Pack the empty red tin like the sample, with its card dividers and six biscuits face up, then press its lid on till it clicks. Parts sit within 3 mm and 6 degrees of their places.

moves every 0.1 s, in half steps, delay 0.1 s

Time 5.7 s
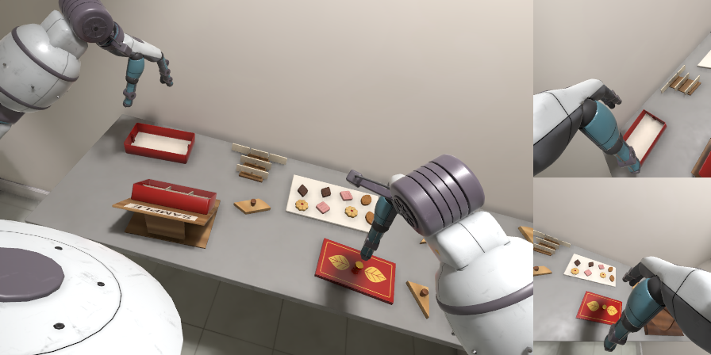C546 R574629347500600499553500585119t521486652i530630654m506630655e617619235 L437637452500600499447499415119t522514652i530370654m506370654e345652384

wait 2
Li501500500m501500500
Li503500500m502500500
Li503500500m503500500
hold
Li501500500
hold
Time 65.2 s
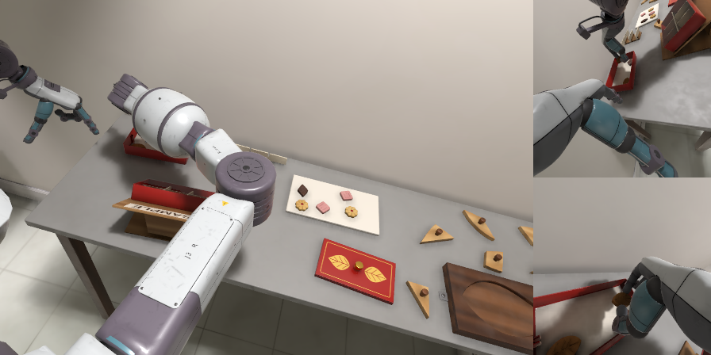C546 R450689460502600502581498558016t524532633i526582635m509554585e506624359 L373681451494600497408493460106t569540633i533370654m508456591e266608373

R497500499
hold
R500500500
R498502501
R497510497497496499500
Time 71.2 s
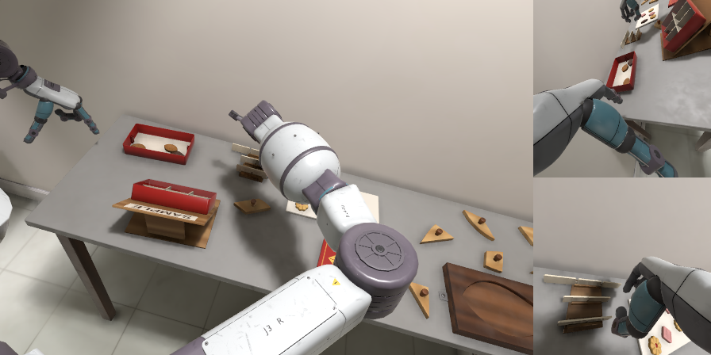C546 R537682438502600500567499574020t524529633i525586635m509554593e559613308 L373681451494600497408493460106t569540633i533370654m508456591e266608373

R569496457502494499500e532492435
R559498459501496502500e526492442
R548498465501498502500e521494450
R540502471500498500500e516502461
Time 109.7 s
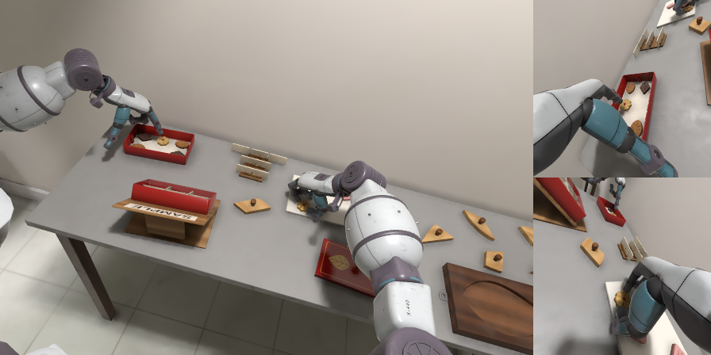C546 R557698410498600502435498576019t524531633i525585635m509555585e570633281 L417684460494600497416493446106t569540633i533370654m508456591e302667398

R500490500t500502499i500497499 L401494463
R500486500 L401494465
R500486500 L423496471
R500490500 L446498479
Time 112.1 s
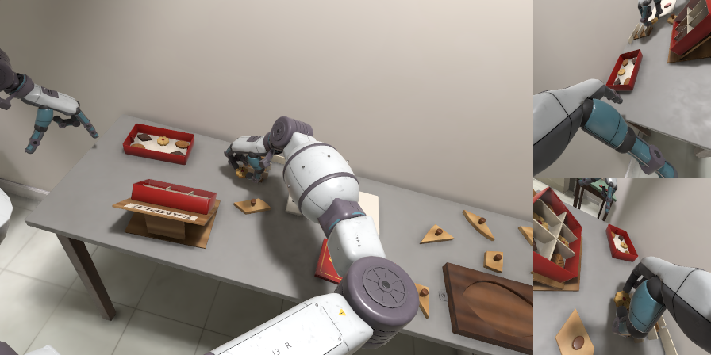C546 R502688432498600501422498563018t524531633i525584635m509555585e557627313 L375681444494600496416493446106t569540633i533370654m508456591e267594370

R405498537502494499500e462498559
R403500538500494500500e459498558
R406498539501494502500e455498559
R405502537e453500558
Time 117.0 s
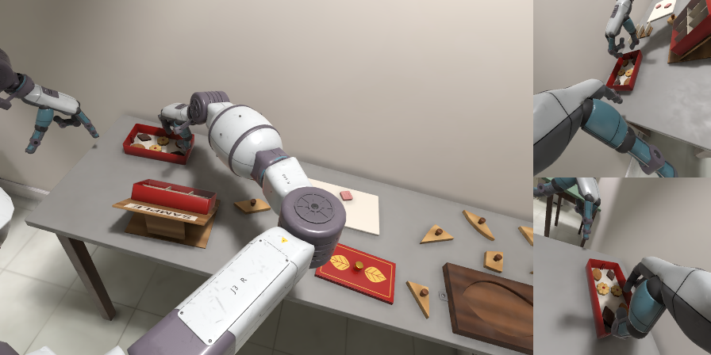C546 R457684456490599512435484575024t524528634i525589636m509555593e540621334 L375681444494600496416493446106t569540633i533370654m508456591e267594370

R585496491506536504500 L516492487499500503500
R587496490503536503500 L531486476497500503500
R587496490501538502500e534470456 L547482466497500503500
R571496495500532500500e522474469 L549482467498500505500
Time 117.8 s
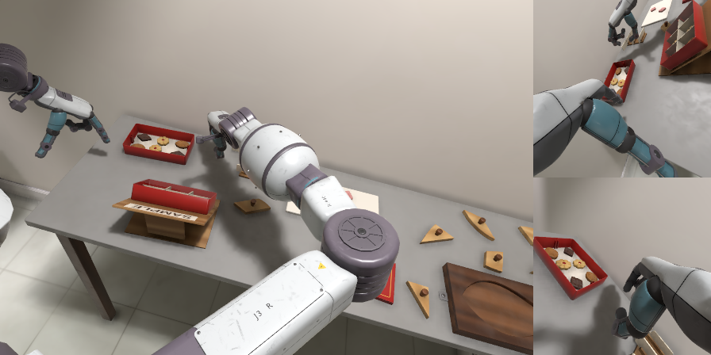C546 R485682454494598519473480594024t524528634i525589636m509555593e551614321 L388676436490599494417488446106t569540633i533370654m508456591e269605377

R533498495497512499500 L535492490499500503500e531436522
R540496497497516499500 L540500503e544422529
R546498496496520500500 L547508520
R549500497496522500500 L551514529
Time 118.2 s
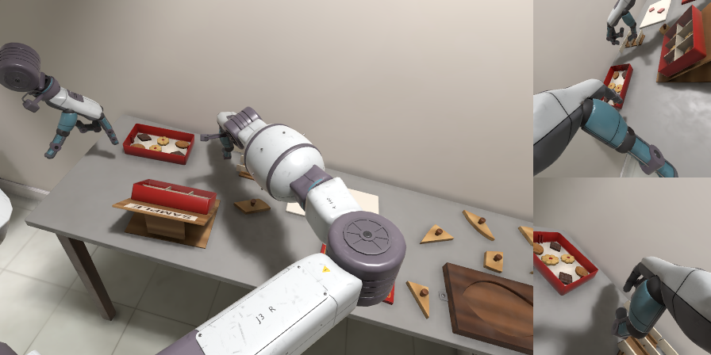C546 R493682453496598518483482597024t524528634i525589636m509555593e553612319 L395675435488599493417486446106t569540633i533370654m508456591e276593382

R559498497494526500500 L556522537500500496500
R572496496491532499500e503484492 L565532547502500495500
R574496496489532500500 L565538547504500494500
R568496496489530500500 L557536544505500491500
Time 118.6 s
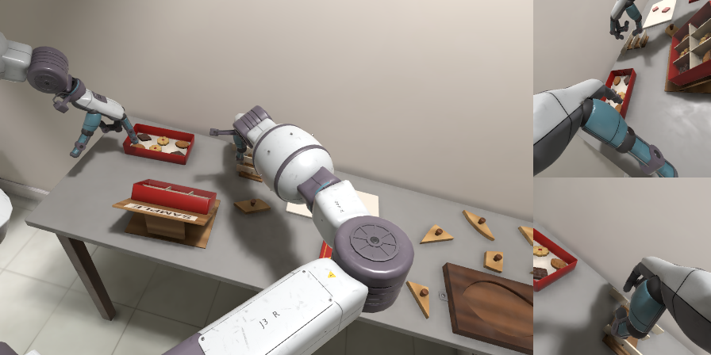C546 R506681452499599513503487599024t524528634i525589636m509555593e554611316 L408680443489599493417487446106t569540633i533370654m508456591e293579393

R555498497491524499500 L543532536505500491500
R539494499493518499500 L528522527
R521496498495510498500 L516512517503500497500
R508498499
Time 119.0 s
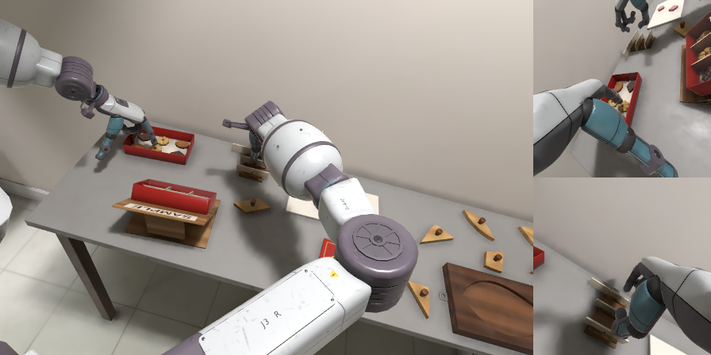C546 R519681451500600506522494597024t524528634i525589636m509555593e554610316 L418687450493600495416492446106t569540633i533370654m508456591e306577401

L499500503
hold
hold
Rt500499502i500502503m500500502
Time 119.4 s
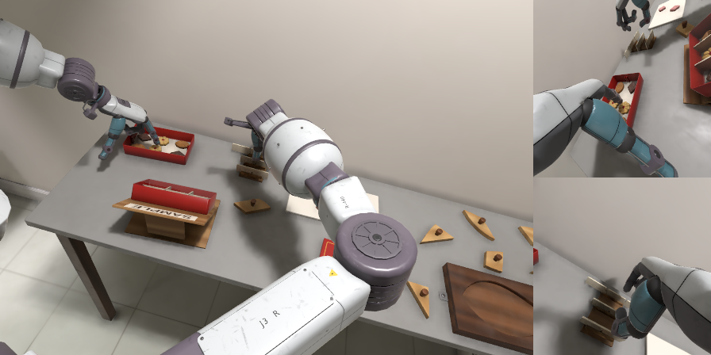C546 R520680451501600505523495597024t524528634i525589636m509555593e554609316 L419687451494600496416493446106t569540633i533370654m508456591e307577402

Rt501493510i500511512m499502516
Rt501478518i502526518m498516541
Rt501468517i507534514m499553556
Rt500469508i507524506m501564542
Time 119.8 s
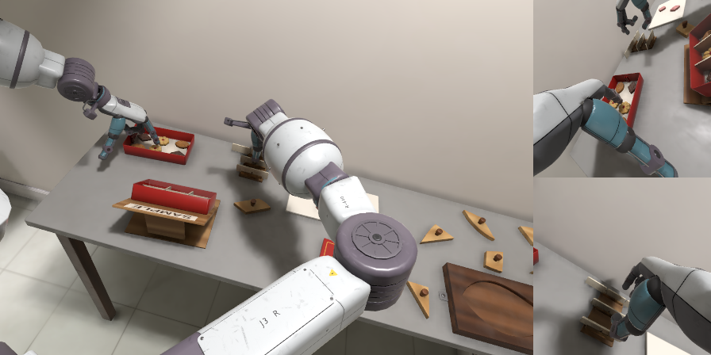C546 R520680451501600505523495597052t525513648i526609652m507561623e554609316 L419687451494600496416493446106t569540633i533370654m508456591e307577402

Rt497481501i506510500m502557519
Ri503505499m502530503
Rt497496499m501513500
hold
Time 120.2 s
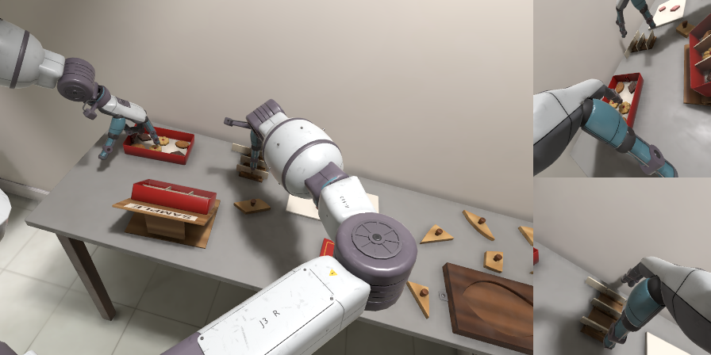C546 R520680451501600505523495597118t522488653i533625655m509627655e554609316 L419687451494600496416493446106t569540633i533370654m508456591e307577402

hold
Ri501500500 L500502500
Rt500503501i500496500m500496500 L500508500
Rt500507501i500493500m500493500 L500514500
Rt500510501i500492499m500490500 L499520503
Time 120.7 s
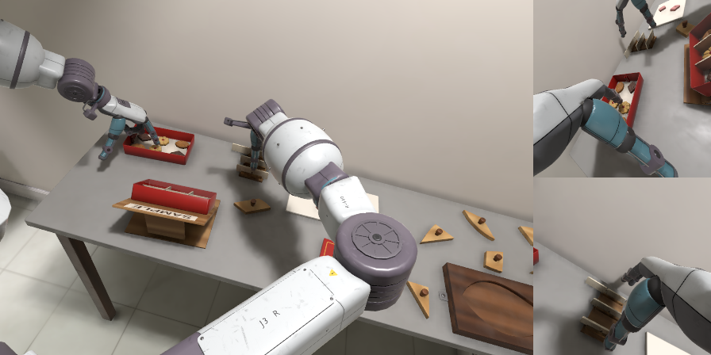C546 R520680451501600505523495597117t521488652i533623656m509628654e554609316 L419688451494600496416493446106t569540633i533370654m508456591e307578402

Rt500511500i500494498m500489500 L499522503
Rt500511500i500494499m500489500 L500520500
Rt500511500i500492500m500489500 L500514500
Rt500511500i500490500m500489500 L503508497
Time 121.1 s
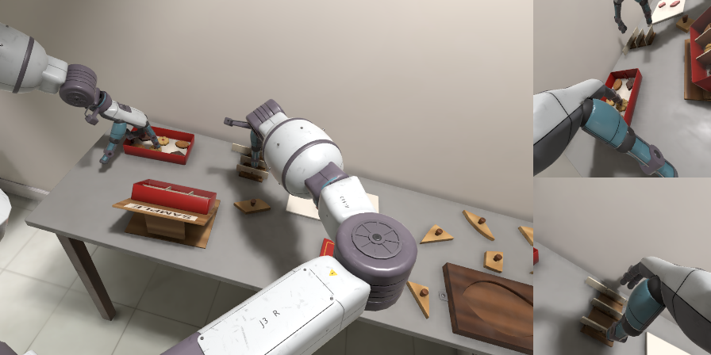C546 R520681451501600505523495597095t521500653i533615654m509616654e554609316 L419692452494600496416493446106t569540633i533370654m508456591e308579403

Rt500511500i500489500m500489500 L505506491500498500500
Rt500511500i500489500m500489500 L508506488498496501500
Rt500510500i500489500m500489500 L510504487498496501500
R500500500t500510500i500489500m500489500 L510504487
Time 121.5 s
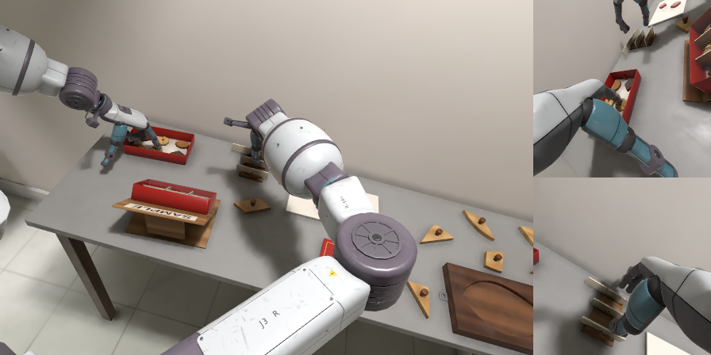C546 R520680451501600505523495597068t521514653i533602654m509602655e554609316 L420693450495600497417494445106t569540633i533370653m508456591e308579403

Rt500509500i500489500m500489500 L506504489499498503500
Rt500509500i500489500m500489500
Rt500509500i500489500m500489500 L499502498
Rt500510500i500489500m500489500 L500498500
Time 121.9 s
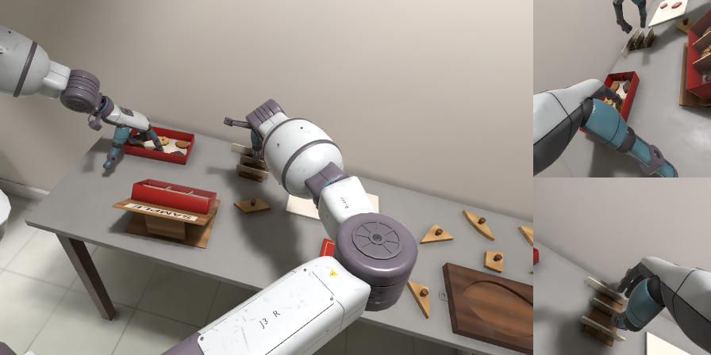C546 R520680451501600505523495597043t521525653i533588654m509588655e554609316 L422692448495600497418494443107t569540633i533369653m508456591e309578404

Rt500510500i500490500m500495500 L500492500
Rt500510500i500495500m500495500
Rt500504500i500496500m500496500
Rt500504500
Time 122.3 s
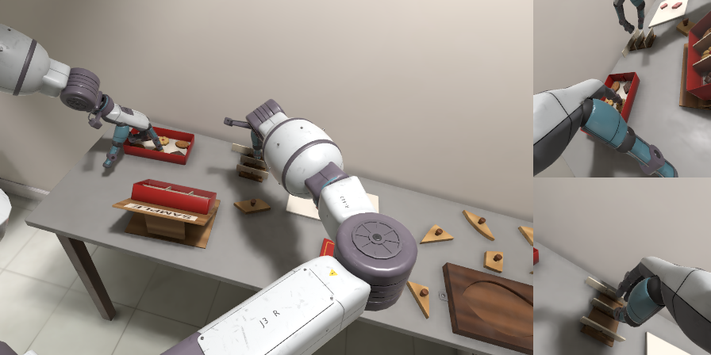C546 R520680451501600505523495597018t521538653i533576655m509577655e554609316 L422691448494600496418493443106t569540633i533370654m508456591e309577403

Rt500503499i500497499m500498499
R500502500t500501500i501500500
R497510497500502500500t500501500i500501500e499498503
R493522494e499500503
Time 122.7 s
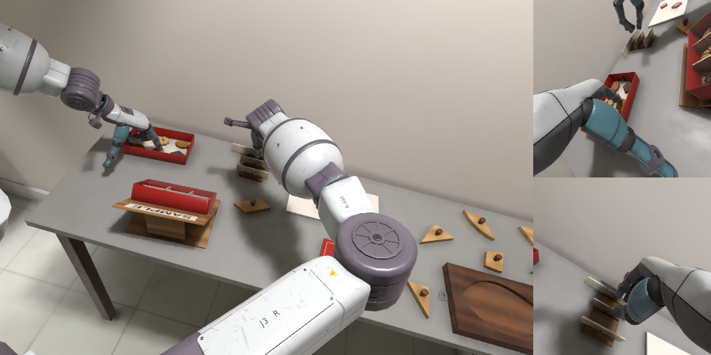C546 R520680451501600505523495597013t522541653i534574654m509574654e554609316 L422691448494600496418493443106t569540633i533370654m508456591e310577403

R493532494m500500501
R496536495500502500500
R498538494
R498528494 L500500500
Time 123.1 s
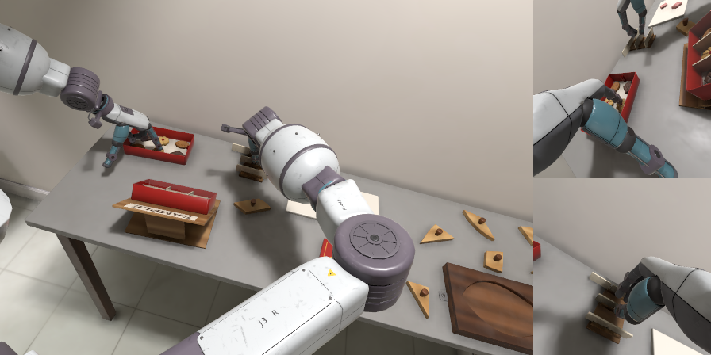C546 R518688449501600505525495597013t522541653i533575654m509575655e554612316 L422691448494600496418493443106t569540633i533370654m508456591e309578403

R495516489
R494506481
R495500478
R496500480
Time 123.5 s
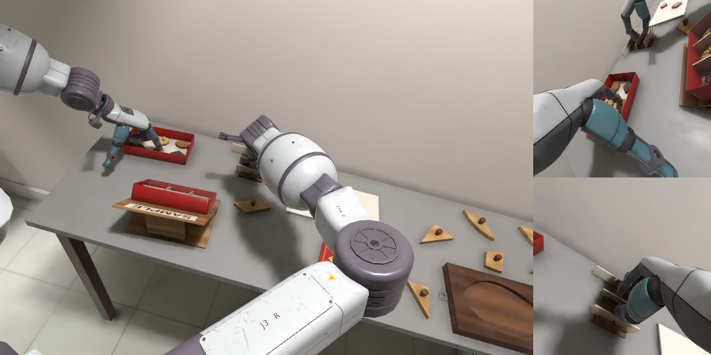C546 R518691446501600505525495597014t522541653i533575654m509575655e556614314 L422691448494600496418493443106t569540633i533370654m508456591e309578403

R495500483e506492489
R497500486m500500499
R498494496
R502488506 L502498499
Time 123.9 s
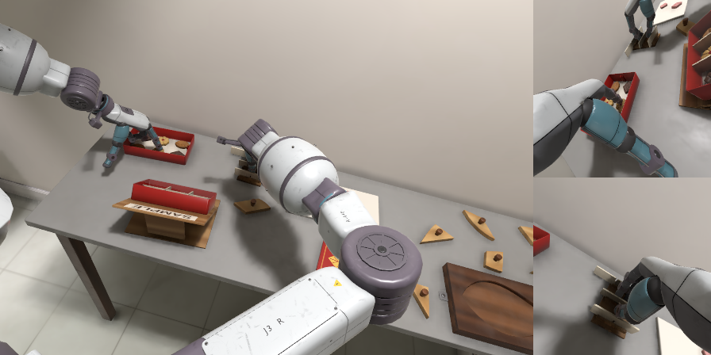C546 R517691443501600505525495597014t522541653i533575654m509575654e557613312 L422691448494600496418493443106t569540633i533370654m508456591e309578403

R501476508 L506494500
R500468506 L515490500
R504462516 L532492498
R507466527e486480519 L546498496
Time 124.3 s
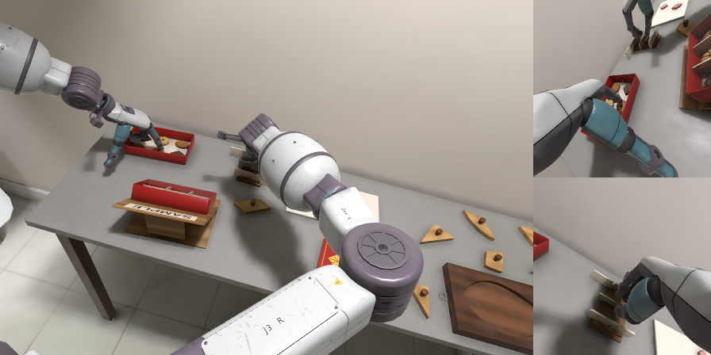C546 R517685445501600505525495597014t522541653i533575654m509575654e556610313 L424690448494600496418493443106t569540633i533370654m508456591e313576404

R511480537 L553500498
R512490540 L551502498
R507496534 L543500500
R505496524 L530500499
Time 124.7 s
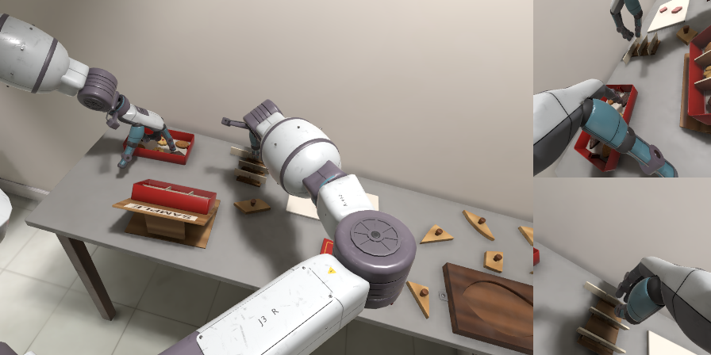C546 R519681452501600505525495597014t522541653i533575654m509575654e553609317 L434690448494600496418493443106t569540633i533370654m508456591e321574408

R503496512 L514498498
hold
hold
hold
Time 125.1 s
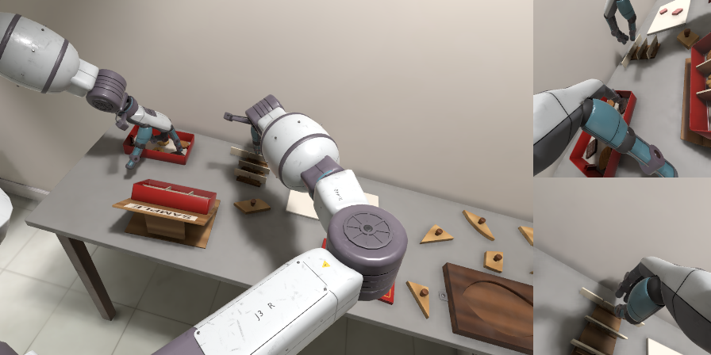C546 R520680455501600505525495597014t522541653i533575654m509575654e552609319 L438690448494600496418493443106t569540633i533370654m508456591e325573409

L500508500
L499514503
L499516503
L500514500
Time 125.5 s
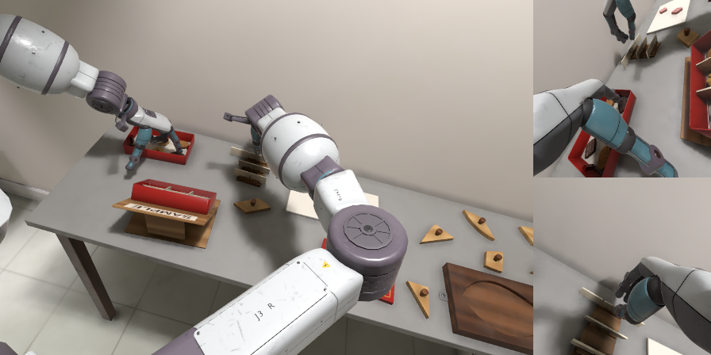C546 R520680455501600505525495597014t522541653i533575654m509575654e552609319 L438692448494600496418493443106t569540633i533370654m508456591e326574410

L498508496
L498506494500500500500
L500506494
hold
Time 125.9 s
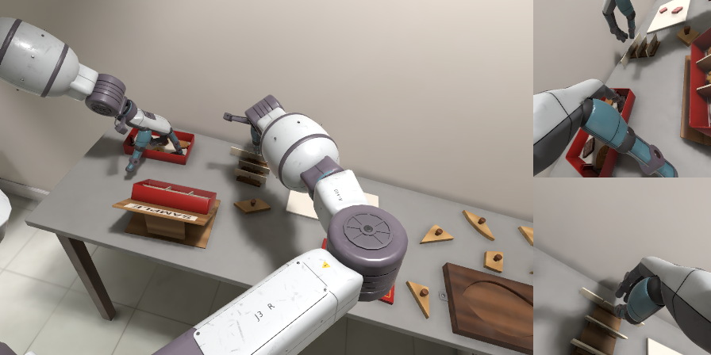C546 R520680455501600505525495597014t522541653i533575654m509575654e552609319 L438692447495600496418494443107t569540633i533369653m508456591e325575410

L498504496
L499502498
L497496499
L498492501
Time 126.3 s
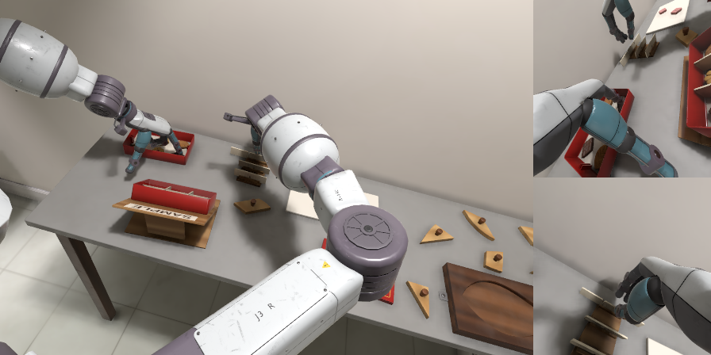C546 R520680455501600505525495597014t522541653i533575654m509575654e552609319 L438692447495600497418494443107t569540633i533369653m508456591e325575409

L500494500
hold
hold
hold
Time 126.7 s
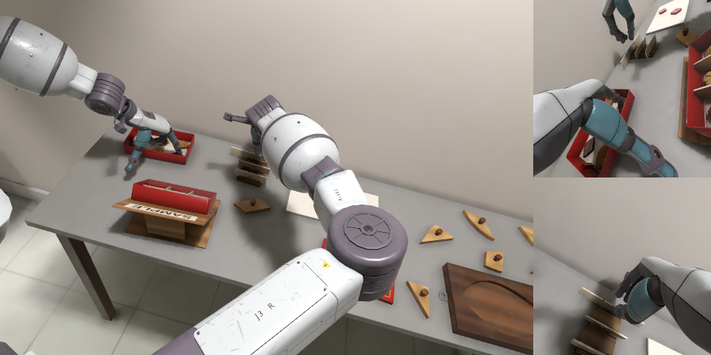C546 R520680455501600505525495597014t522541653i533575654m509575654e552609319 L438691446495600496418494443106t569540633i533370654m508456591e325574409

L494494500
L484488502
L469490504
L454498508
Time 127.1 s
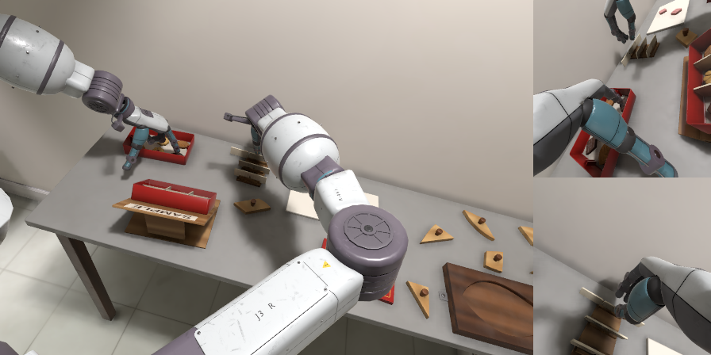C546 R520680455501600505525495597014t522541653i533575654m509575654e552609319 L434690447495600496418493443106t569540633i533370654m508456591e321574407

L439500510
L427502511
L423500512
L425500513
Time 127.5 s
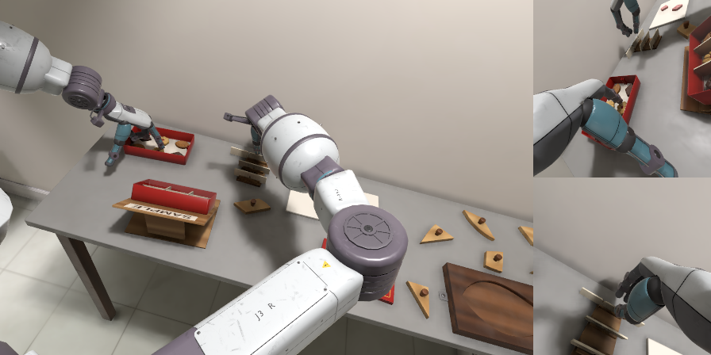C546 R520680455501600505525495597014t522541653i533575654m509575654e552609319 L421690449495600496418494443106t569540633i533370654m508456591e310577403

L435500511
L447500509
L461500505
L474500504
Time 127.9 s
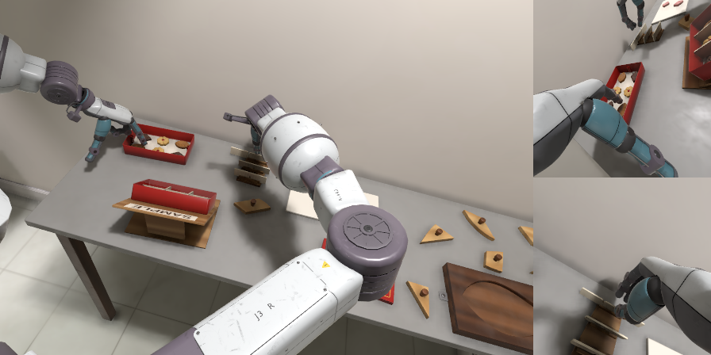C546 R520680455501600505525495597014t522541653i533575654m509575654e552609319 L408690451495600496418494443106t569540633i533370654m508456591e296583397

L486500503
hold
hold
hold
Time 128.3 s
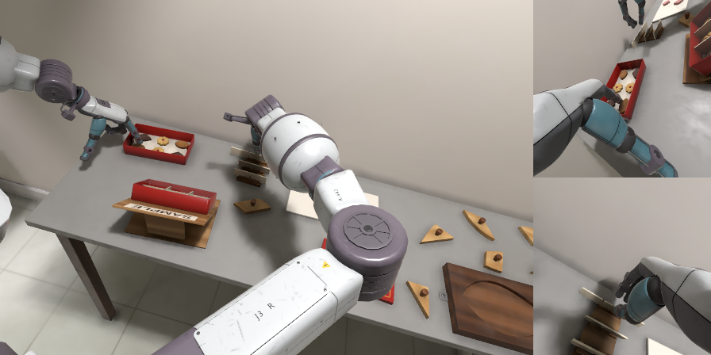C546 R520680455501600505525495597014t522541653i533575654m509575654e552609319 L405690451495600496418494443106t569540633i533370654m508456591e293585395

L501508497
L501514497501500502500
L501516497
L502512499
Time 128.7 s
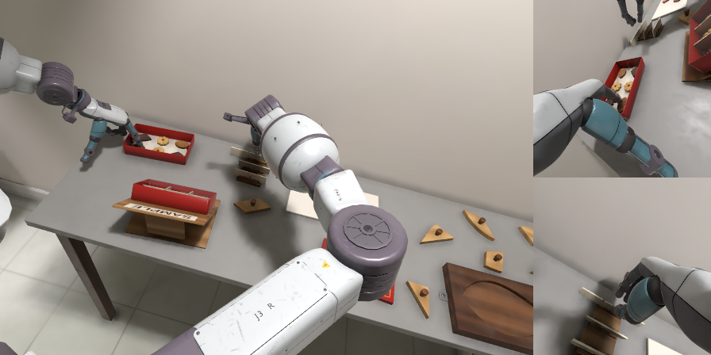C546 R520680455501600505525495597014t522541653i533575654m509575654e552609319 L405692451494600496418493443106t569540633i533370654m508456591e294585396

L502508499
L502506499500496500500
L506506498498494501500
L507506497499494503500
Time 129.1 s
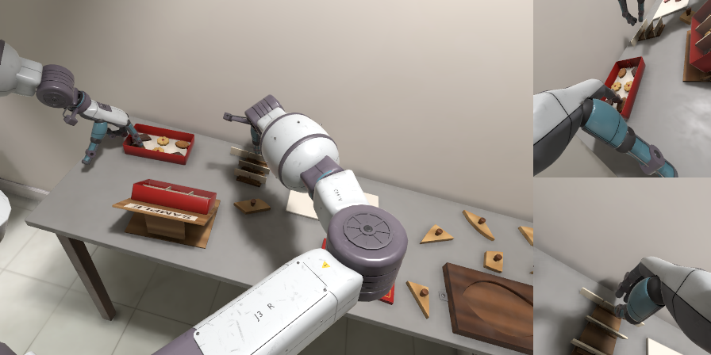C546 R520680455501600505525495597014t522541653i533575654m509575654e552609319 L406692451495600497419494442106t569540633i533371654m508456591e294585396

L506506498499494503500
L503504497499494503500
L500504496
L498506494498496501500
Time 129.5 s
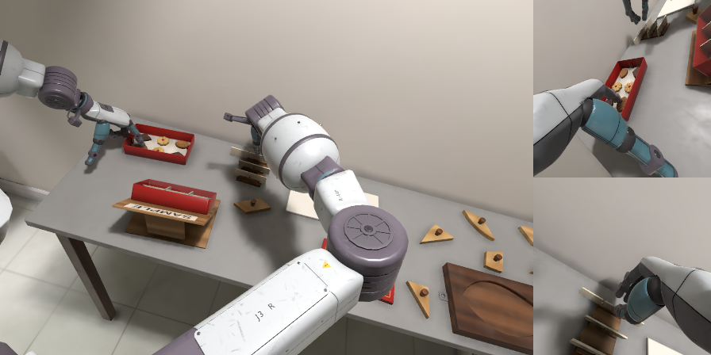C546 R520680455501600505525495597014t522541653i533575654m509575654e552609319 L407692450495600497421494439106t569540633i533370653m508456591e295584397

L495506493498494501500
L494504492499492503500
L495504493499494503500
L498504494499496503500i500502501
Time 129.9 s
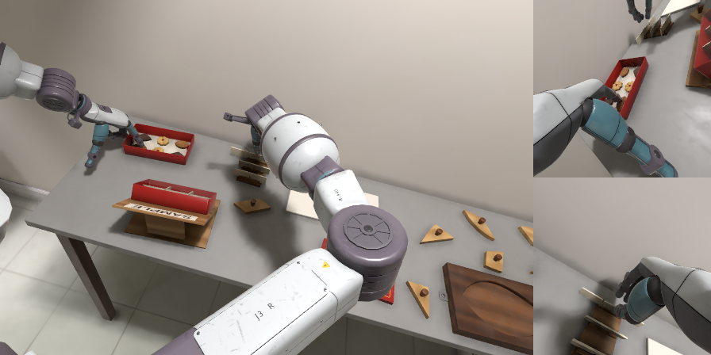C546 R520680455501600505525495597014t522541653i533575654m509575654e552609319 L406693449495600497424494435107t569540633i533368653m508456591e294585396

hold
L499502498
L499496498
L499492498
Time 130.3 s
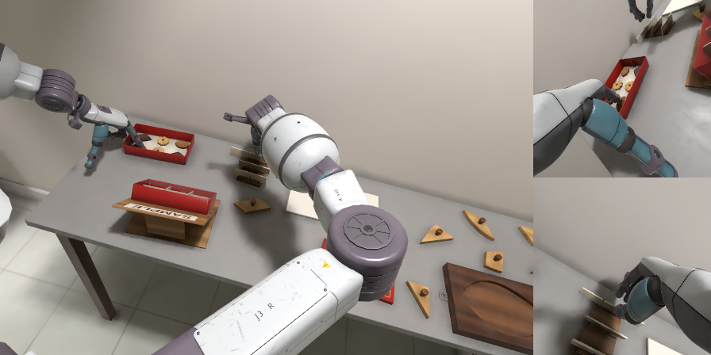C546 R520680455501600505525495597014t522541653i533575654m509575654e552609319 L406692449495600496425494434107t569540633i533369653m508456591e294585396

hold
hold
hold
L502506504
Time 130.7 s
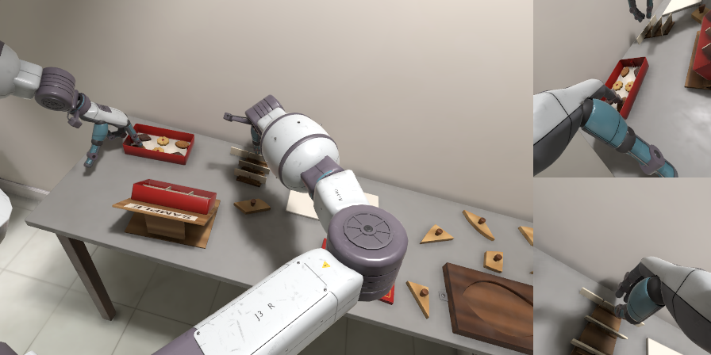C546 R520680455501600505525495597014t522541653i533575654m509575654e552609319 L406691448494600496425493434106t569540633i533370654m508456591e294584396

L504510505497500499500
L501508502
L496506500
L494504500
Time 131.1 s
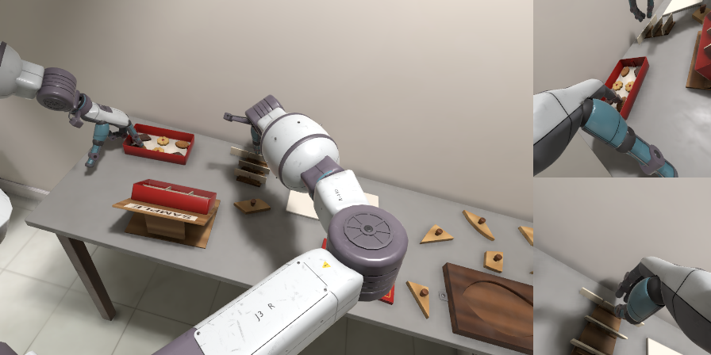C546 R520680455501600505525495597014t522541653i533575654m509575654e552609319 L406692449495600495425493434107t569540633i534369653m508456591e294584396

L497502499
L500496500
L500492500
hold
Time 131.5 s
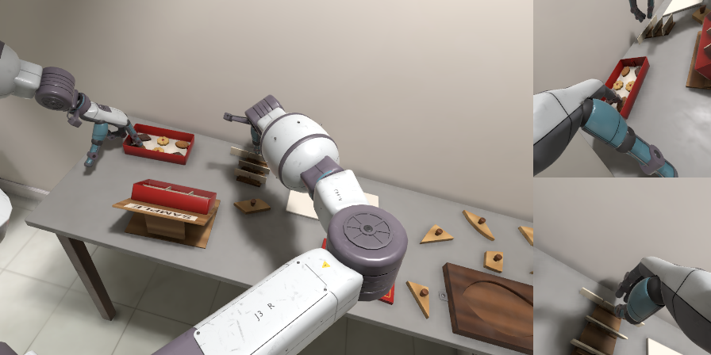C546 R520680455501600505525495597014t522541653i533575654m509575654e552609319 L406692449495600495425493434106t569540633i534370654m508456591e294584396

R500500500
hold
hold
L503502501
L505506502
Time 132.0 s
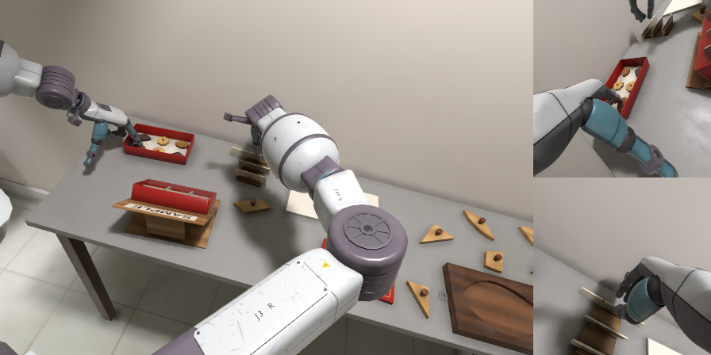C546 R520680455501600505525495597014t522541653i533575654m509575654e552609319 L406691449495600495425493434106t569540633i534370654m508456591e294584396

L504508500
L503508501
L500506500501498502500
hold
